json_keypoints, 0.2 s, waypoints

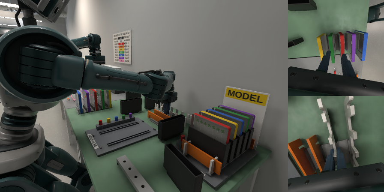R 589 -78 30, 0 0 -100, 100 0 0, 6. L 304 260 221, -1 0 -100, -95 31 1, 30. Base. Camera 54 -651 358, 53 80 -28, 84 -55 1
{"right": {"points": [588.0, -78.6, 150.3, 575.8, -78.5, 30.2, 601.3, -78.4, 30.3]}, "left": {"points": [305.6, 260.0, 340.6, 280.8, 268.1, 220.8, 328.1, 252.5, 220.3]}, "base": [0.0, 0.0, 0.000]}

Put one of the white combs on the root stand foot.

{"right": {"points": [588.0, -78.6, 160.8, 578.3, -78.5, 40.8, 598.7, -78.4, 40.9]}, "base": [-0.1, 0.0, 0.000]}
